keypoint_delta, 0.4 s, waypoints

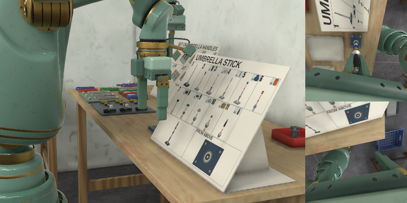R 0 191 879, 0 100 0, 36 0 -93, 110. L 44 95 1266, 0 100 -1, -99 0 -17, 17. Base. Camera 353, 0 19 98, 100 -1 0

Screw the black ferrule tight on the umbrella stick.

R500500501 L500500501510499515492499488 B500500500
